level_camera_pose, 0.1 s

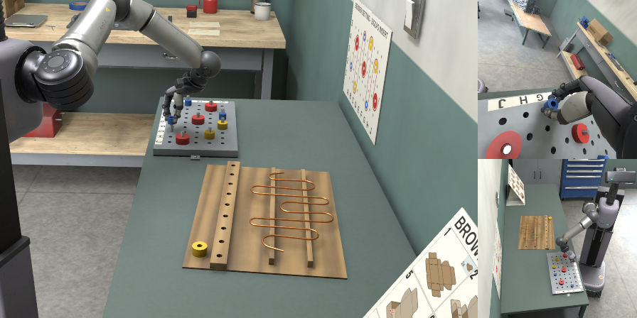R -164 626 1565, -16 98 -14, -67 0 74, 14, tips 12 23 104, 20 48 106, 6 51 105, -8 36 47. Base. Camera 689, 2 43 90, 100 -4 0
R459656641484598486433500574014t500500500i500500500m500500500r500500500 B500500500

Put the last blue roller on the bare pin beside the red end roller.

R459658641484598486433500574000t502510497i499493498m500497499
